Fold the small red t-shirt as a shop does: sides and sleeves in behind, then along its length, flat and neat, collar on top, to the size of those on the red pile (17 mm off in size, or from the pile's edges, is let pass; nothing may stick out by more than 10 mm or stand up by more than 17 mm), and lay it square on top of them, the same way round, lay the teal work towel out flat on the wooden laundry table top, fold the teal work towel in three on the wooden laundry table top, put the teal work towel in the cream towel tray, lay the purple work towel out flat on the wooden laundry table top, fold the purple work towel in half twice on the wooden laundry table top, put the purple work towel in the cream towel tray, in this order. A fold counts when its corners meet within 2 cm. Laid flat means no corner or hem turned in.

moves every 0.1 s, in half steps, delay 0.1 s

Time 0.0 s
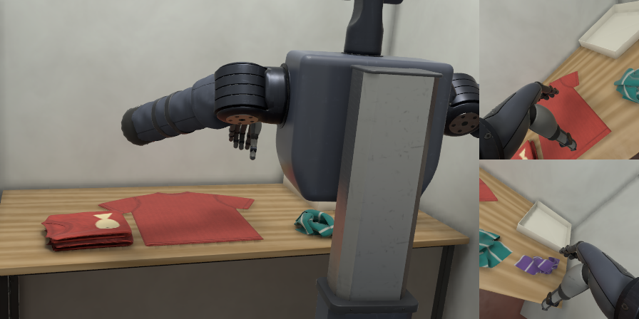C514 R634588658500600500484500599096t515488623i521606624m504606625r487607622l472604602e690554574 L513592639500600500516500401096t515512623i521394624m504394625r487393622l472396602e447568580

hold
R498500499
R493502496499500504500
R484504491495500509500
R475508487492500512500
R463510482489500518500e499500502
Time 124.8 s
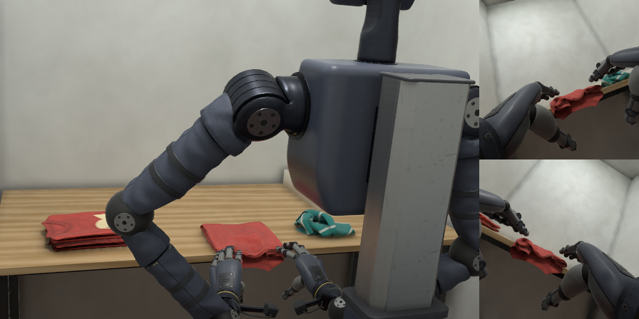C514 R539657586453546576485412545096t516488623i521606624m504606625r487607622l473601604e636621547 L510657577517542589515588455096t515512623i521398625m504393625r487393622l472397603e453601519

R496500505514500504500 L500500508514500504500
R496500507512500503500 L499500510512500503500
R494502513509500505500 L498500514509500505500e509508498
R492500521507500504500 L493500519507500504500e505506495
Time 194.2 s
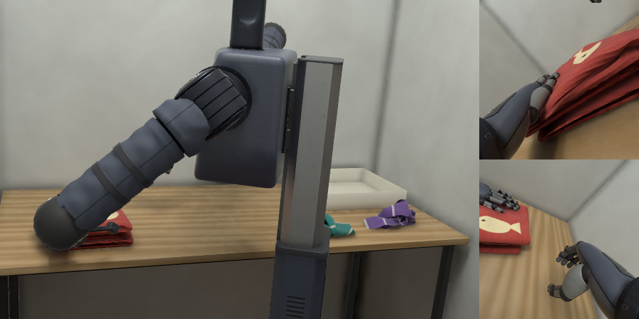C514 R447616663491600501402491518050t515514624i521579626m504579625r487580621l473582609e524517693 L396654600477585548537553424028t555396575i527357597m505350606r483355598l460377585e428594486

L502470501497502497500t501500500
L503474503497502497500m500501500r500499498
L509478506496500499500m500495494r500498498
L515482512
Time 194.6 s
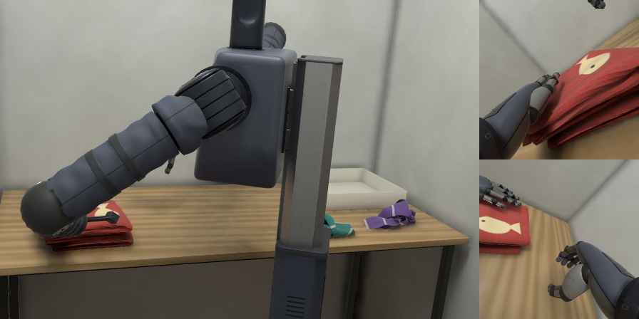C514 R447616663491600501402491518050t515514624i521579626m504579625r487580621l473582609e524517693 L396648600478586546537551423027t556396575i527357597m505353609r482356599l460377585e422586486

L524484517498500499500r500498497
L529486522497500497500r500498498
L532488525e482482526
L534488528498500499500m500501500r500499498
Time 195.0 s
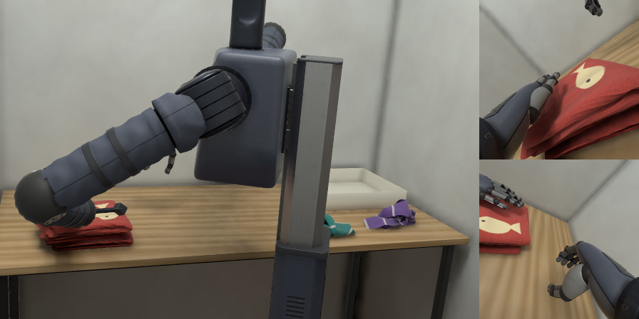C514 R447615663491600501402491518050t515514624i521579626m504579625r487580621l473582609e524517693 L401645604479587545538549422028t556396575i527357597m505350606r483356599l460377585e419584489

L534494526498500499500m500497496r500498498
L535496524498502499500
L534500522r500499498
L535500524r500498498
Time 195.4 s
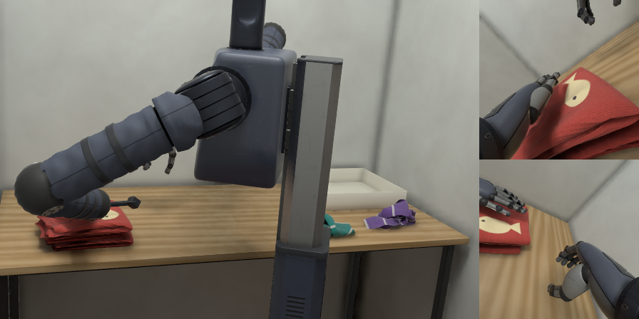C514 R447616663491600501402491518050t515514624i521579626m504579625r487580621l473582609e524517693 L409643610479588543538548421028t556396575i527357597m505350606r483355598l460377585e418583496

L537504525
L537506525r500499498e505510528
L532508521m500501500r500498498
L526508518m500497496
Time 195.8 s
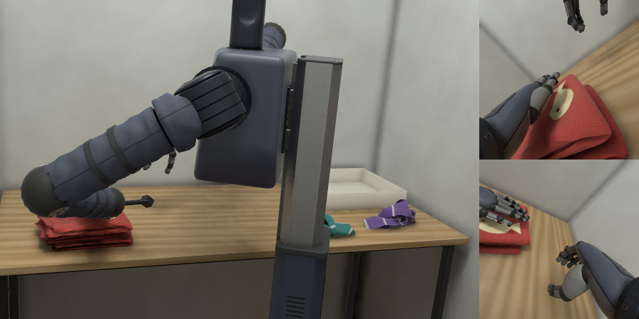C514 R447615663491600501402491518050t515514624i521579626m504579625r487580621l473582609e524517693 L416644615479588543538548421028t556396575i527357597m505350606r483355598l460377585e419585500

L518512511r499498497
L507516504r499498498
L500522500
L501524498
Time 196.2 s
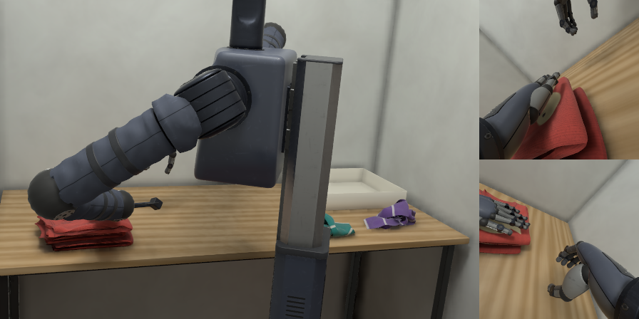C514 R447616663491600501402491518050t515514624i521579626m504579625r487580621l473582609e524517693 L420647617479588543538548421028t556396575i527357597m505350606r482355598l460377585e421589503

L501520498
L500514500r500501500
L500510500
L500512500r500501501
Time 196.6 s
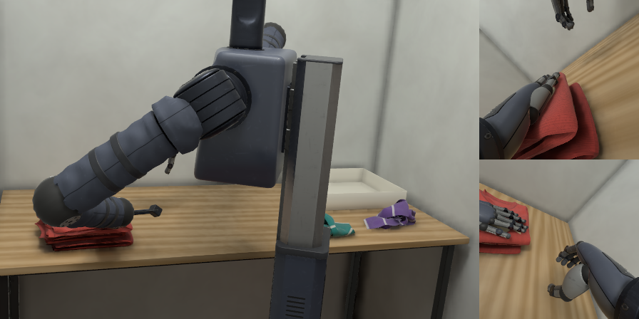C514 R447616663491600501402491518050t515514624i521579626m504579625r487580621l473582609e524517693 L420651617479588543538548421028t556396575i527357597m505350606r482355597l460377585e423591503

L500514500
L500512500
L500510500t499500500m500501500
L500510500m500496495
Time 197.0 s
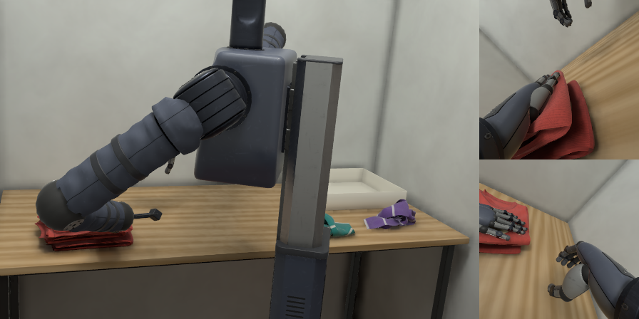C514 R447616663491600501402491518050t515514624i521579626m504579625r487580621l473582609e524517693 L420654617480588543537548421028t556396575i527357597m505350606r482355597l460377585e424593503

L500508500m500496494e498500506
Lm500495492
Lm500499497
Lt501500499m500499496
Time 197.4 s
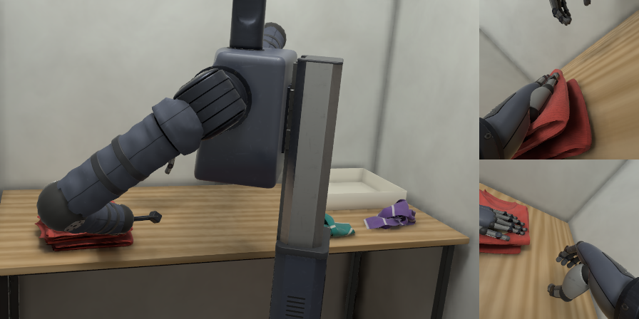C514 R447616663491600501402491518050t515514624i521579626m504579625r487580621l473582609e524517693 L420655617479588544538548421029t555396575i527357597m505348604r482355597l460377585e424593504

Lm500498495
L501504498m500497493
L500506500m500498498
L500508500m500502503
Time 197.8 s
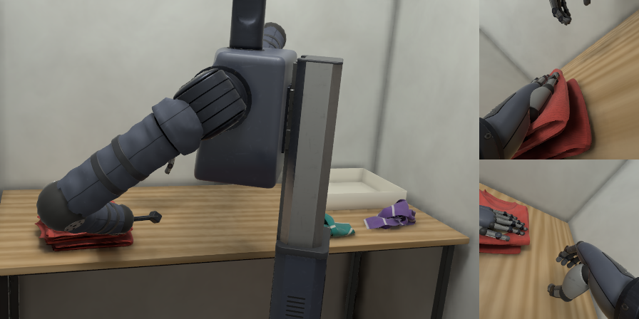C514 R447616663491600501402491518050t515514624i521579626m504579625r487580621l473582609e524517693 L420655617480588544538548421030t555396574i527356597m505345598r482355597l460377585e424593504

Lm500502504l500500501
Lr501500500
Lt500500501
Ll500500499
